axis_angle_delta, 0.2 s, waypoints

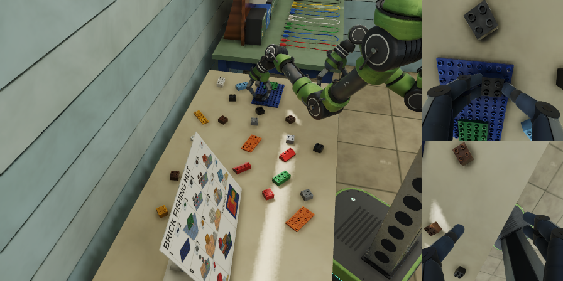R 399 -100 864, 0 0 -100, -49 -87 0, 91, tips 0 -54 146, 12 54 147, -12 55 147. L 649 78 770, -3 -2 -100, 86 50 -4, 26, tips 0 21 144, 12 -22 146, -12 -22 146. Base. Camera -234 1116 1724, 57 -47 -67, -66 -75 -4

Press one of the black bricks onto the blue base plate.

right position: 0.1 0.0 0.0; gripper: 9.6; thumb: 0.0 -0.4 0.0; index: 0.0 0.2 0.0; middle: 0.0 0.1 0.0
left position: 0.1 0.1 -0.2; rotation: -0.53 0.74 -0.41 0.1; gripper: 1.1; thumb: 0.0 -2.0 -0.8; index: 0.0 1.7 -0.6; middle: 0.0 1.7 -0.6
base: 0.0 0.0 0.0
